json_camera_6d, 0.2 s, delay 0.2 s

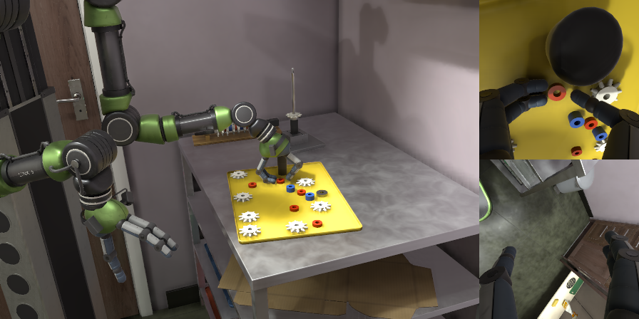R -187 199 924, 60 79 14, 74 -48 -48, 126, tips 0 -75 146, 12 74 147, -12 74 147. L 126 66 1427, 22 91 36, 95 -12 -28, 29, tips 0 24 129, 12 -23 131, -12 -23 131. Base. Camera 1435, -7 -92 -39
{"right": {"position": [-0.187, 0.199, 0.924], "rotation": [0.313, -0.391, 0.865, 0.735, -0.477, -0.481], "gripper": 0.126, "thumb": [0.000, -0.075, 0.146], "index": [0.012, 0.074, 0.147], "middle": [-0.012, 0.074, 0.147]}, "left": {"position": [0.126, 0.066, 1.427], "rotation": [0.213, -0.402, 0.891, 0.952, -0.117, -0.281], "gripper": 0.029, "thumb": [0.000, 0.024, 0.129], "index": [0.012, -0.023, 0.131], "middle": [-0.012, -0.023, 0.131]}, "base": [0.000, 0.000, 0.000]}

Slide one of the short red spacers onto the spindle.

{"right": {"position": [-0.187, 0.199, 0.924], "rotation": [0.313, -0.391, 0.866, 0.735, -0.477, -0.481], "gripper": 0.126, "thumb": [0.000, -0.075, 0.146], "index": [0.012, 0.074, 0.147], "middle": [-0.012, 0.074, 0.147]}, "left": {"position": [0.126, 0.068, 1.427], "rotation": [0.214, -0.401, 0.891, 0.953, -0.117, -0.281], "gripper": 0.018, "thumb": [0.000, 0.020, 0.128], "index": [0.012, -0.020, 0.130], "middle": [-0.012, -0.020, 0.130]}, "base": [0.000, 0.000, 0.000]}
